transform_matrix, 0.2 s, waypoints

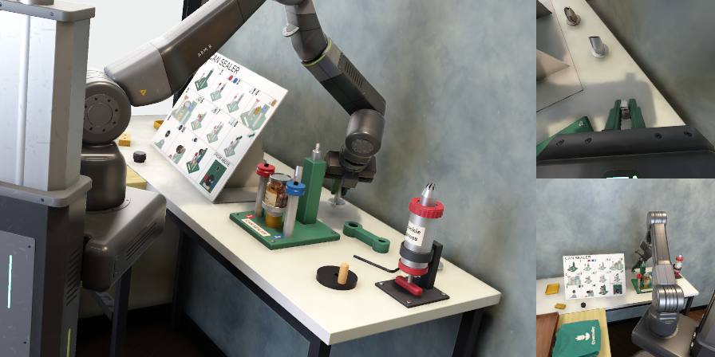R 488 -444 64, 58 18 -79, 29 -96 0, 13. Base. Camera -1194 -546 642, 93 15 -33, 21 -97 14
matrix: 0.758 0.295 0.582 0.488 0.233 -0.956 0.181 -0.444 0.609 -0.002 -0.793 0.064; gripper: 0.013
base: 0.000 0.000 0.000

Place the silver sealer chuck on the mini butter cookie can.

matrix: 0.760 0.290 0.582 0.496 0.231 -0.957 0.175 -0.431 0.608 0.002 -0.794 0.108; gripper: 0.000
base: 0.000 0.001 0.001
